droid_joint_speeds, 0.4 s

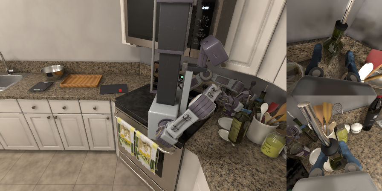R joints 152 10 71 105 55 8 -6, 443 22 303, 86 28 -42, 31 -95 0, 23. L joints 136 18 30 73 50 11 -9, 611 345 226, 76 48 -42, 53 -85 -1, 61. Torso joints 455. Base. Camera 82 -824 794, -24 84 -50, 96 28 1

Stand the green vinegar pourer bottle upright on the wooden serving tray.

[0.00, 0.00, 0.00, 0.00, 0.00, 0.00, 0.00, 1.00, -0.39, -0.14, -0.11, -0.86, -0.26, -0.37, -0.29, 0.71, 0.000, 0.000, 0.000, 0.000]
